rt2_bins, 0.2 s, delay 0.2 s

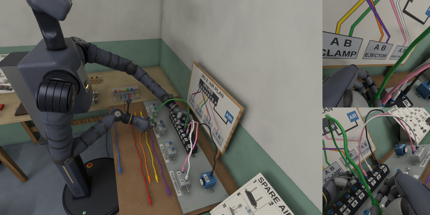R 448 -38 131, 76 43 -49, 50 -87 0, 1, tips 20 35 107, 19 56 108, 7 45 63, -10 43 56, -22 42 51. L 639 -84 102, -10 -86 -50, -99 13 -3, 1, tips 18 -34 106, 19 -56 108, 6 -45 62, -11 -43 55, -22 -42 50. Base. Camera 304 -762 843, 19 75 -63, 98 -21 4

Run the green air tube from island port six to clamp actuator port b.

0 128 128 128 128 128 128 255 128 128 128 128 128 128 128 128 128 128 128 128 128 128 128 128 128 124 128 128 128 255 128 125 126 129 131 125 128 128 129 128 128 128 128 128 129 128 128 128
